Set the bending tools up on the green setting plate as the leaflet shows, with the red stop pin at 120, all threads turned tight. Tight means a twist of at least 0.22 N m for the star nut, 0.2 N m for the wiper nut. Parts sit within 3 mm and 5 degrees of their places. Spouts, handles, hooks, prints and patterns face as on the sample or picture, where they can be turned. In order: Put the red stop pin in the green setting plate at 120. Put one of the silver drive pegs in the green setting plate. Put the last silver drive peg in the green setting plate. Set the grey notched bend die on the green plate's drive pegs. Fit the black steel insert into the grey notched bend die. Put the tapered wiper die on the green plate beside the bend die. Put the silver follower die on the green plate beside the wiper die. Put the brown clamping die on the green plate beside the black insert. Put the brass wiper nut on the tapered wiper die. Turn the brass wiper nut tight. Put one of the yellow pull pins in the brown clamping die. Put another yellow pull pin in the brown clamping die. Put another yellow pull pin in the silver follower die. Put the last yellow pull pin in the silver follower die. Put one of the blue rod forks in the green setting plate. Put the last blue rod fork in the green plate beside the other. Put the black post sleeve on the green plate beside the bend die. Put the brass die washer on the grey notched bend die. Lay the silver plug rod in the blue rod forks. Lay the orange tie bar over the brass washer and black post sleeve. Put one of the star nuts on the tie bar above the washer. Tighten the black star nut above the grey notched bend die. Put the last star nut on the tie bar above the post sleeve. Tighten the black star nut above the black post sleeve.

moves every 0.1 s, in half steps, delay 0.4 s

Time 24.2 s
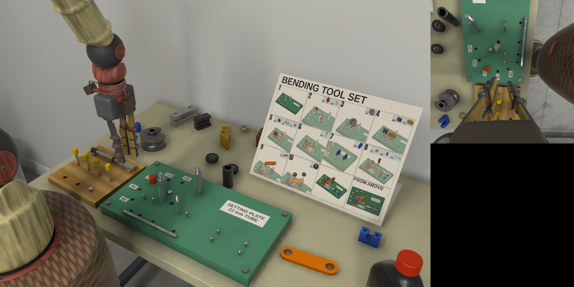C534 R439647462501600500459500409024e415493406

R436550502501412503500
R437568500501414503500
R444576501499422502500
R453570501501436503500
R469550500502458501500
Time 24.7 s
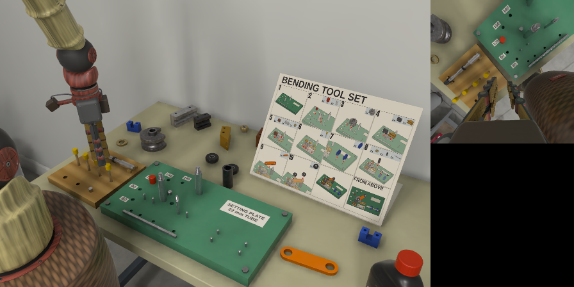C534 R420653463501600500546499411024e409494411

R484530496502478501500
R496512496
R499502497502498501500
hold
hold
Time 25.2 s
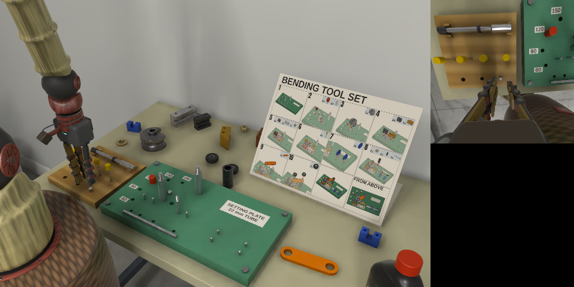C534 R409668464501600499583499444024e406503425

R498504499
R500512500
R500524500
R500530500500500500476
R499526497
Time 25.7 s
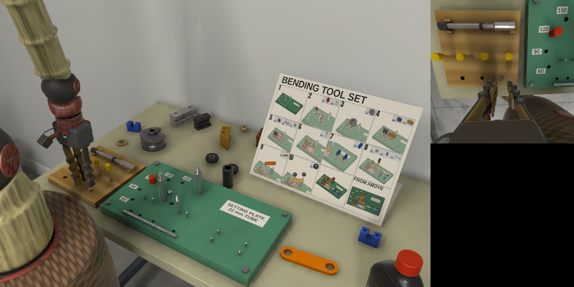C534 R409669464501600500584499445024e406503425

R499516497
R499506497
hold
hold
hold
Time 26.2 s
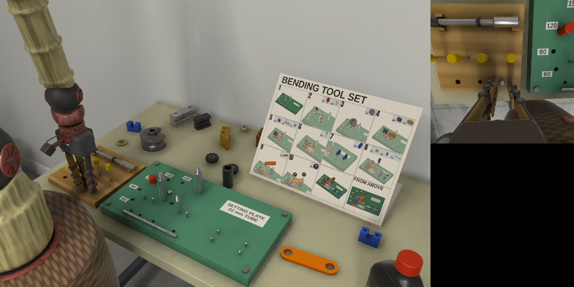C534 R409676465501600500584499445024e406508431

hold
hold
hold
R499490497
R500480500
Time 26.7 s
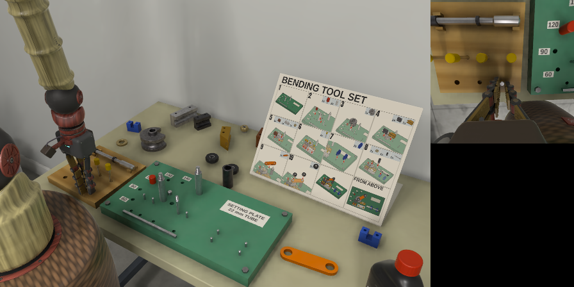C534 R409677465501600500584499445010e406509432

R500464500
R502450501
R507438499500494500500
R519434494499486502500
R545434487499466502500
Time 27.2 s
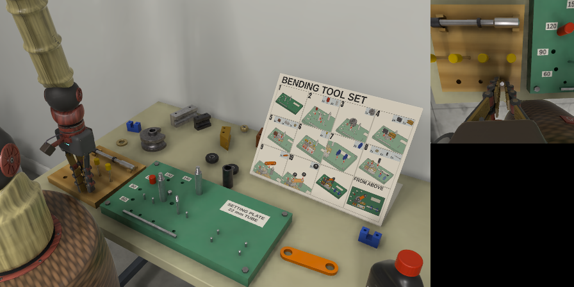C534 R409674465501600500584499445010e406508431

R571434479500448500500
R592434472500432500500
R603434469499422497500
R607440469499418497500
R607450469499418497500
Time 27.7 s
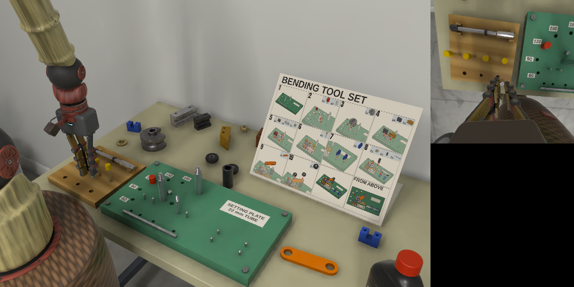C534 R415658463499600500592501461010e408498417

R609468470499418497500
R610484468498418495500
R607496469500418496500
R600504470499422497500
R582526474499438497500
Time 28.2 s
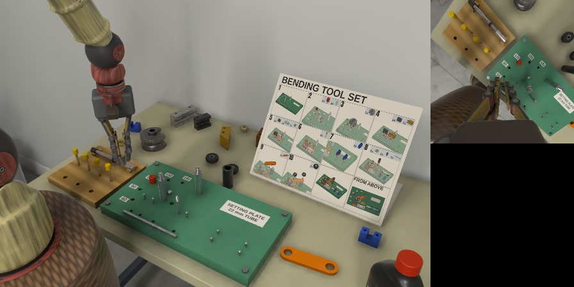C534 R442644455498600501595501530010e414491401

R559548480500454496500
R531568487500474496500
R513578493499490497500
R502582496
R499576497
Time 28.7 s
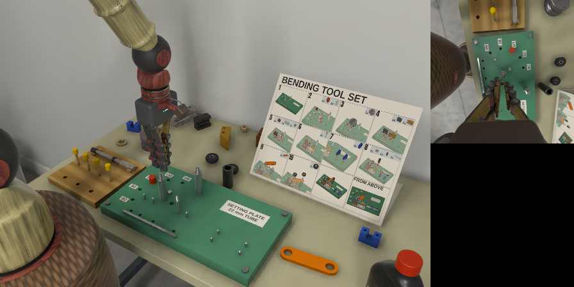C534 R469648448499600500554500584010e428494404

R499554497
R497530496
R499510497
R499502497
hold
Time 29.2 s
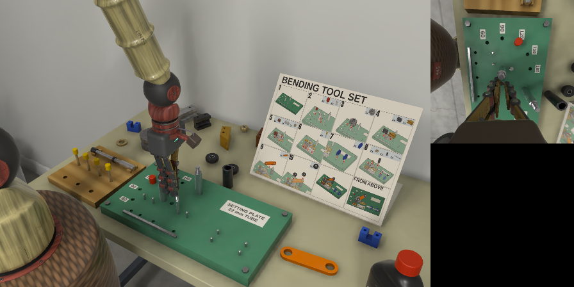C534 R470667448500600499551501586010e439504415

hold
hold
R499500497
R499502497
R497502496
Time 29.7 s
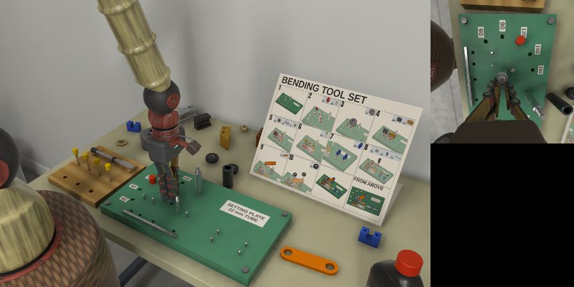C534 R470669448500600500551500586010e440505416

R499502497
R499504497
R499506497
R499506497
R499506497
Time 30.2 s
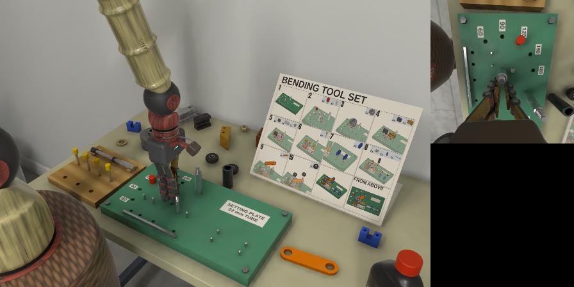C534 R470670448500600500551500586010e440506417

R499508497
R500510496
R500510496
R499506497
R499504497
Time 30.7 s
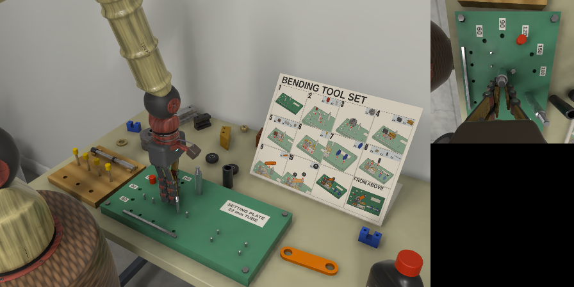C534 R470673448500600500551500586010e441508418

R499502497
hold
hold
hold
R501498498500500500510
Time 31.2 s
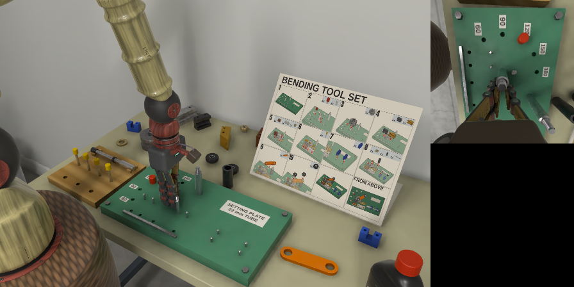C534 R470675448500600500551500586010e443509419

R501498498500500500508
hold
hold
R499498497
hold
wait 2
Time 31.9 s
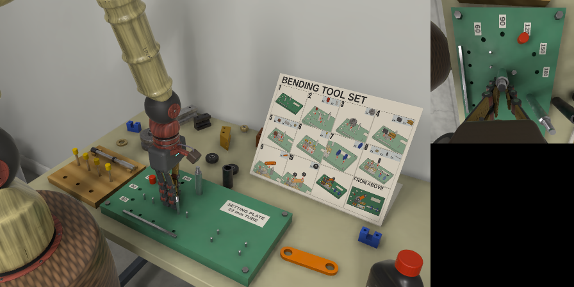C534 R470675448500600500551500586015e443510420

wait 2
R499490497
R500478496
R500454496
R498434495
R499418497
R500416500500500500525
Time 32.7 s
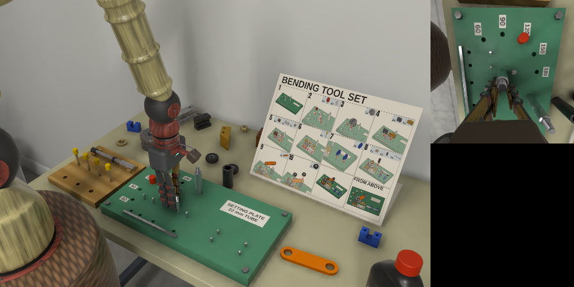C534 R470674448500600500551500586018e442508418

R497420505500504500500
R496430513499510502500
R490450538499526502500
R483470561499542502500
R475486581500556500500
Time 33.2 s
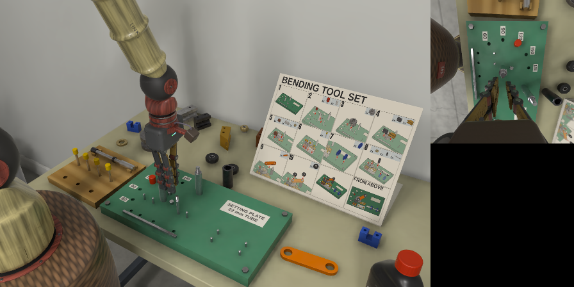C534 R470658447501600500551499586018e433499409

R471494593500566500500
R470498599502572501500
R470498601502572501500
R469500598502572501500
R469504598503572499500
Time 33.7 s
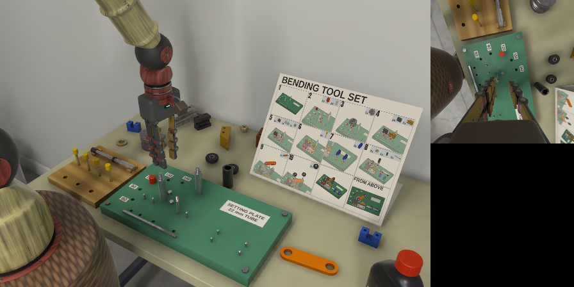C534 R466647462501600499577500563041e427496412

R470512599503572499500
R470522601504572502500
R470530601504572502500
R470534599503572499500
R470536599503572499500
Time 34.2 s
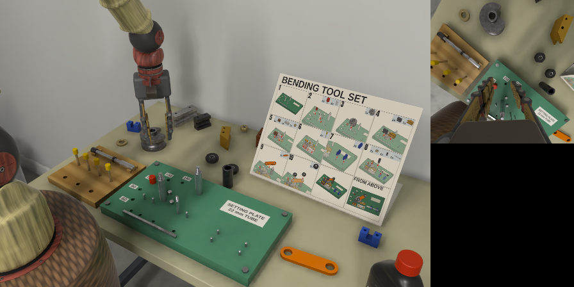C534 R458648490501600499600499502043e426503428

R470536597503570499500
R473534585504562502500
R479530570504550502500
R488520541503534499500
R495510520503518499500
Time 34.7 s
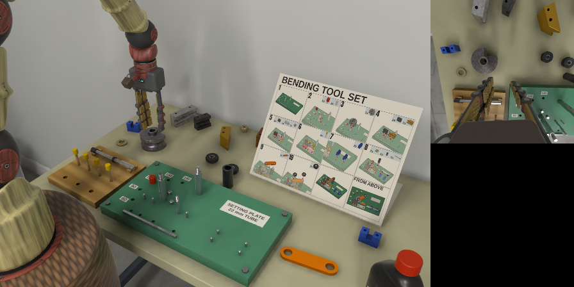C534 R451655514501600499584499446043e425513444

R497502505
hold
hold
R503504499
R503514499
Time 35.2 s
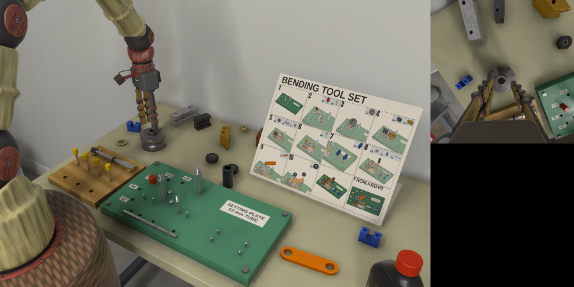C534 R446663530501600499556499417043e424523456

R504526497
R502532496500500500460
R502528496500500500460
R499516497502500501460
R499506497
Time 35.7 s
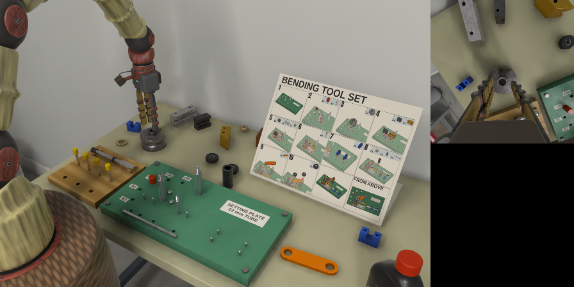C534 R446665531500600500556500417043e425525457

R500500496500500500460
R500498496500500500464
hold
hold
hold
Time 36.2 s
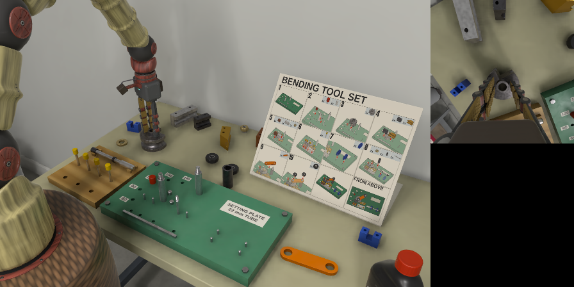C534 R447671531500600500556500417036e426528459

R499498497
hold
hold
R501494498
R502486496
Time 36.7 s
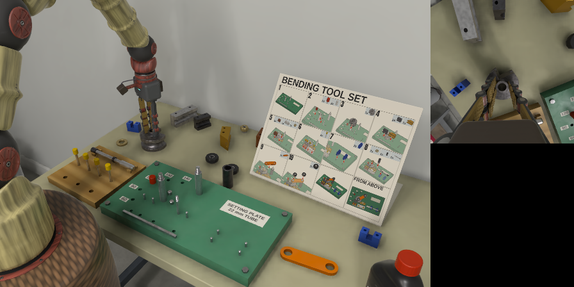C534 R447671531500600500556500417030e426528459

R504472496500496500500
R505456489500488500500
R508440475503470499500
R510430453502450501500
R513432435500430500500
R515438425498418499500
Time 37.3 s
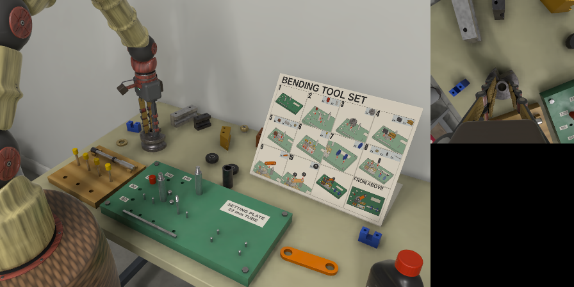C534 R447670530500600499557500418030e426527458

R515446420497412501500
R517446421497410501500
R519446422500410500500
R517444421500410500500
R516444419497410501500
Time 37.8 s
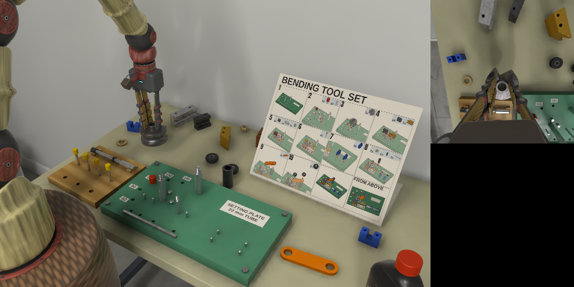C534 R450657518501600501590500456030e425514446

R516444419498408499500
R516446419500408500500
R517448421500410500500
R518454420498410499500
R518462420498410499500
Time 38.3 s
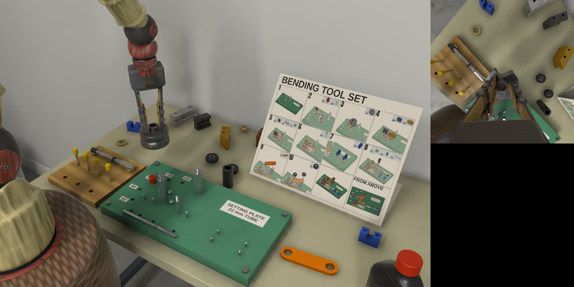C534 R454646497500600500593500537030e424502428

R516472419498410499500
R516482419498410499500
R517488421498410499500
R518488424500414500500
R514492436500428500500
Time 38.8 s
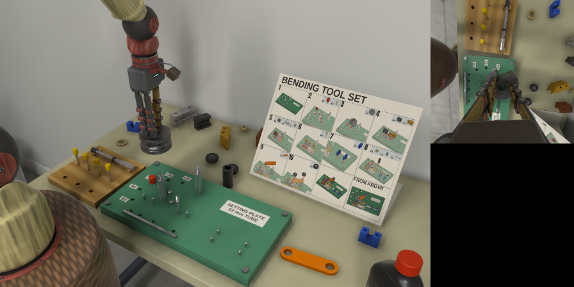C534 R458636476500600501535499594030e421494410

R510500449498444499500
R506508470498466499500
R504510488500486500500
R502502496
R501492498501500498500
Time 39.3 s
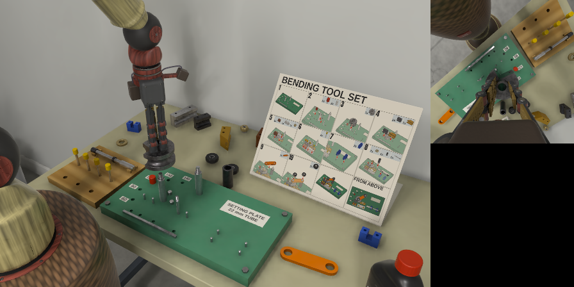C534 R462636455500600500455499589030e419490398

hold
hold
R498492495503500499500
R498494495504500497500
R498494495
